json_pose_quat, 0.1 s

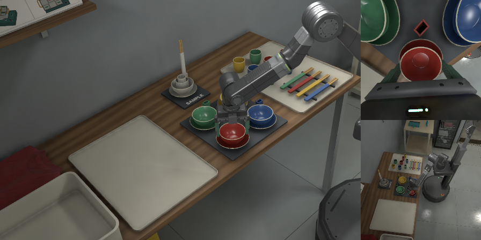R 532 420 63, 0 0 -100, -77 -64 0, 101. Base. Camera -182 1431 1155, 54 -56 -63, -77 -63 -11
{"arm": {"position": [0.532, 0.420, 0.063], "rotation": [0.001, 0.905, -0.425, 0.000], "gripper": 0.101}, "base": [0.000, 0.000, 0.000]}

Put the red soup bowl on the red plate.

{"arm": {"position": [0.531, 0.420, 0.063], "rotation": [0.002, 0.903, -0.429, 0.000], "gripper": 0.110}}
